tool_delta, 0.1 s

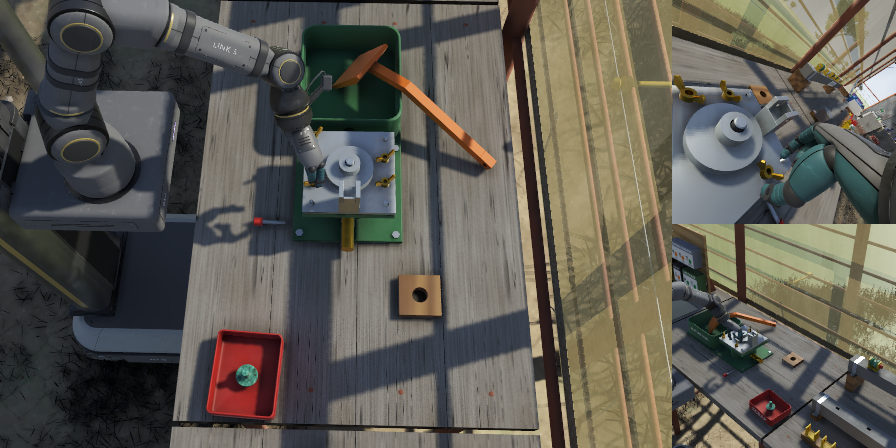R -45 1086 565, 0 100 1, 34 1 -94, 25, tips 12 13 104, 12 66 105, 5 37 62. Base. Camera 1224, 0 92 39, 100 0 0

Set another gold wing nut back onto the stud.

R498505502500500500499t500500500m500500500 B500500500
